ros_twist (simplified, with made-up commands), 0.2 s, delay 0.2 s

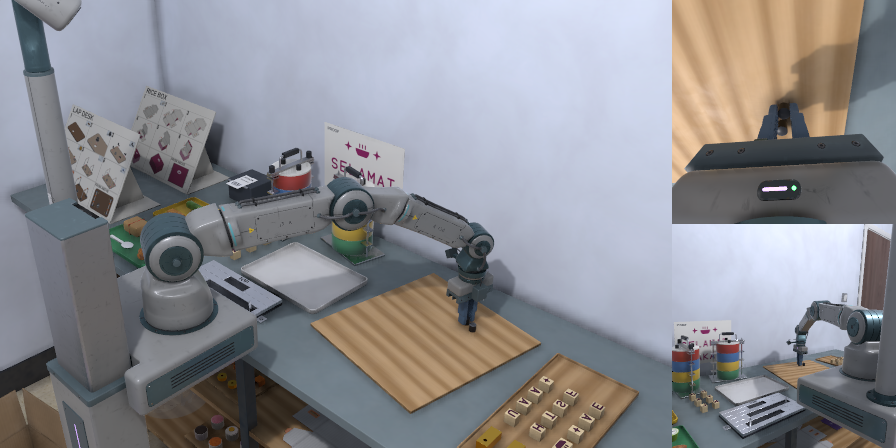R 678 -333 28, 0 0 -100, 97 -25 0, 17. Base. Camera -634 -1107 1091, 64 60 -47, 69 -73 1

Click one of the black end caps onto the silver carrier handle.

twist: {linear: {x: 0.002, y: 0.009, z: 0.186}, angular: {x: 0.00, y: 0.00, z: 0.00}}
gripper: {position: 0.000}
cmd_vel: {linear: {x: 0.000, y: 0.000}, angular: {z: 0.00}}
